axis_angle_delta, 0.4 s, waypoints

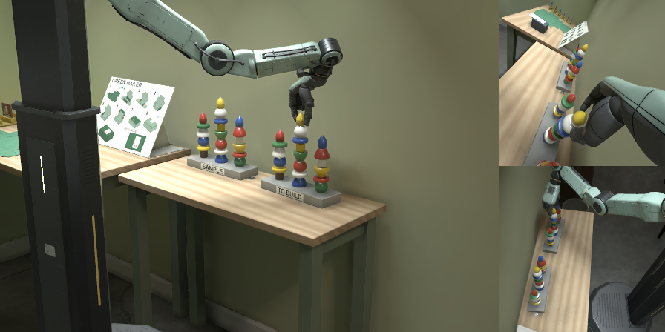R 565 -372 265, 1 0 -100, 42 91 1, 26, tips 20 25 149, 20 87 150, 8 52 89, -13 49 80. Camera -1237 -1545 738, 76 59 -28, 61 -79 0

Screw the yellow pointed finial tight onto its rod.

position: -0.1 0.1 0.1; rotation: -0.59 0.80 0.00 0.5; gripper: 2.5; thumb: 0.0 0.0 0.0; index: 0.0 0.0 0.0; middle: 0.0 0.0 0.0; ring: 0.0 0.0 -0.1
